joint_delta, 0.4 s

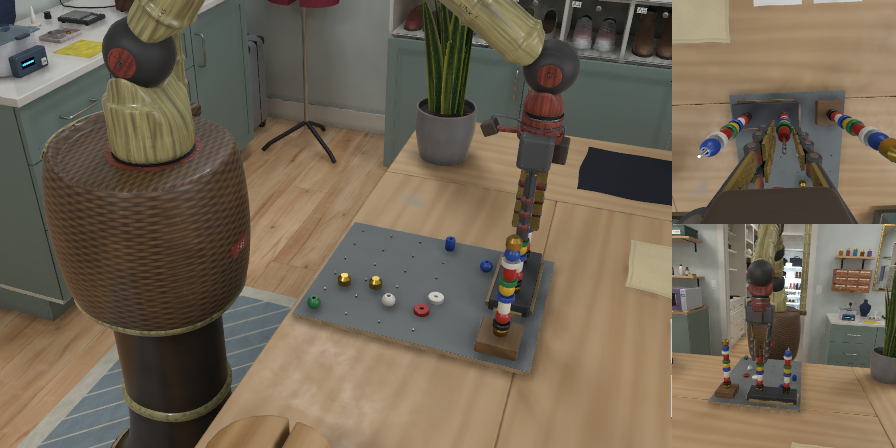R joints -3 37 21 68 0 54 4, 736 43 180, 0 0 -100, -1 -100 0, 28. Torso joints 378. Base. Camera 800 -1042 833, -30 79 -53, 94 35 0

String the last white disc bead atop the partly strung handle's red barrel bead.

R500436534576499455491513
